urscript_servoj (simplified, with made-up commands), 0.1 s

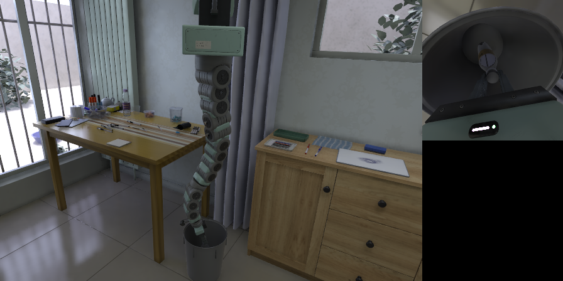R joints -126 -5 8 11 20 -17 -172, 232 15 240, 21 -31 -93, 96 25 13, 30. Torso joints 152. Base. Camera -1047 -15 1333, 94 1 -34, 2 -100 4
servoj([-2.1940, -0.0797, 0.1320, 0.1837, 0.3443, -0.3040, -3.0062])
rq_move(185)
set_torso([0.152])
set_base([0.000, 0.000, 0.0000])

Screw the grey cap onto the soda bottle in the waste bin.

servoj([-2.2074, -0.1265, 0.1392, 0.2122, 0.4388, -0.2435, -3.0296])
rq_move(254)
set_torso([0.153])
